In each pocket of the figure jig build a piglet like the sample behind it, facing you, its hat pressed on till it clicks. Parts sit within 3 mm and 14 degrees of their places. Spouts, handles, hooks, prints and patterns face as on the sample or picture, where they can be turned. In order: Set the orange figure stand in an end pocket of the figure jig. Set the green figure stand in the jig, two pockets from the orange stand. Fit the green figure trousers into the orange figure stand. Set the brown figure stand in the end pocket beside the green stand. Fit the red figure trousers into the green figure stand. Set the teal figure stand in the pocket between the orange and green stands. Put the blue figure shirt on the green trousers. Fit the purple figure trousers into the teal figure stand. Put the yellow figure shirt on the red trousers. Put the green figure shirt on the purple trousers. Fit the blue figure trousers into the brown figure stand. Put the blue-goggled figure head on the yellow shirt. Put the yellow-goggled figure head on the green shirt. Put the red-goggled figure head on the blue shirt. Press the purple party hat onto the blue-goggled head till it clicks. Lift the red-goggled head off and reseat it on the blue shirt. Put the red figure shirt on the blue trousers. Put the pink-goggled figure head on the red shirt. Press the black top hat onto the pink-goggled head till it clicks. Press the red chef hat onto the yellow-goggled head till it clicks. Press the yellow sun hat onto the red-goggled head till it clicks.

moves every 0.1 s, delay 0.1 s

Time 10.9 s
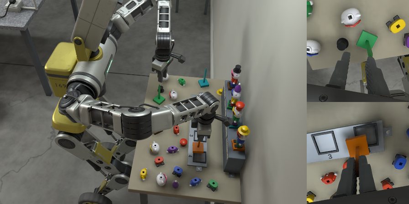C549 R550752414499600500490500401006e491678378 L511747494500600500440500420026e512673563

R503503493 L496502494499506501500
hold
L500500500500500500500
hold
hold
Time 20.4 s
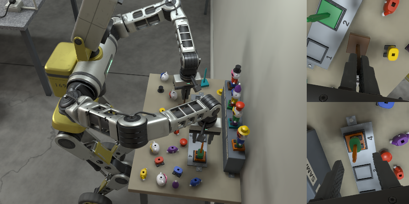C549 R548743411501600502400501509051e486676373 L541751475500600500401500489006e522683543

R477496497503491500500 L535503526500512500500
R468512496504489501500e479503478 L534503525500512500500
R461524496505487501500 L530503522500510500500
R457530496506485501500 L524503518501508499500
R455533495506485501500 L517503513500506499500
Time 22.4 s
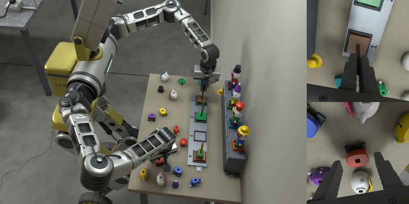C549 R508774406492598518408500461051e463694351 L560757489500600500401500511006e523690549

R500505500
R500502500500500500479 L500501500
R500500500 L500501500
R500499500 L500501500500500500520
hold
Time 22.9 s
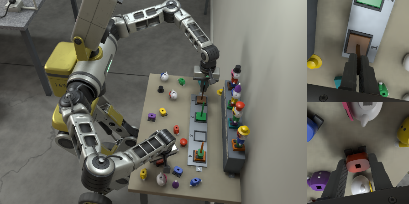C549 R508775406492598518408500461034e463695351 L560757489500600500401500511015e523690550

R500498500 L500500500
R500494501500501500495 L500496500e499494499
R501488501500502500500 L500492500
R504477504500504500500 L500486500
R508470509500509500500 L499481500
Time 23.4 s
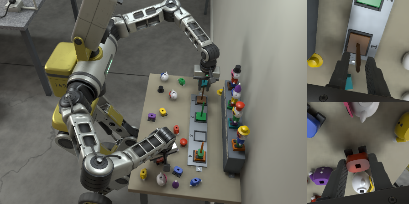C549 R509770407493598519406500465034e462693351 L560754489500600500401500511026e522688549

R514471517500517500500e510484507 L499477502
R520477524500525500500e519484512 L498476505500499500500
R526482529500530500500e525485516 L497481510500497500500
R528485531500533500500e528486520 L495488515500495500500
R528486532500534500500e528483523 L494495523500492500500
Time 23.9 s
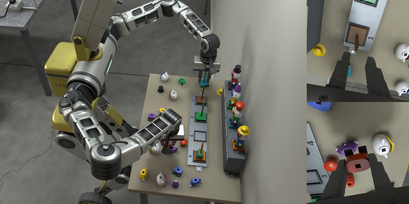C549 R520758420502598519401500510034e472685358 L559744493500600500400500507026e520684554

R528486532500534500500 L495500530500490500500
R528486532500535500500 L500504535500489500500
R528485532500535499500 L506506536500489501500
R528485532500534499500 L511506534500489501500
R528486532501534500500e522482538 L515506530500489500500e494502511
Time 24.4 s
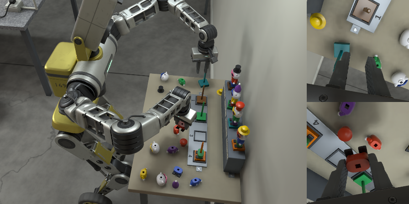C549 R535750438513598514426500567034e487676374 L560746511500600500401500487026e514686566

R528486531501534500500 L516505524501491500500
R528486531500534500500 L515503518500494500500
R528487531500534500500 L510503512500496500500
R528488531500534499500 L506503507500497500500
R525493528500531499500 L503501502
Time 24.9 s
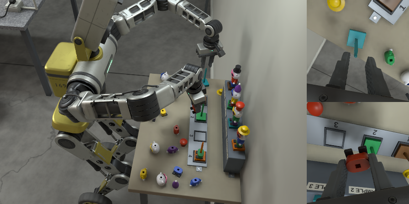C549 R550743455519598504481500598034e497670398 L566748520499600500403499476026e513687568

R521498525500527500500 L501500500
R516502518500519500500
R510502511500512499500 L500500500
R504501504500506499500
hold
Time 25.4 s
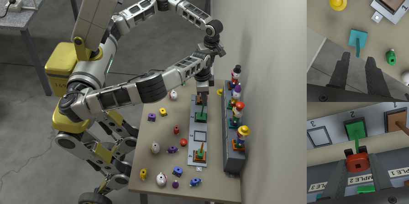C549 R558743463520598497513500599034e501671412 L567748520499600500403499476026e513687568

hold
R500504500
R500507500
R500511500
R500513500
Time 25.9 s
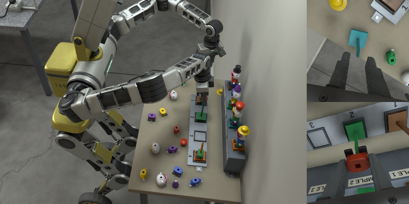C549 R558745463520598497513500599034e501672412 L567748520499600500403499476026e513687568

R500520500
R500528500 L500502500
R500532500 L500508500
R500531500 L500516500
R500531500 L500521501
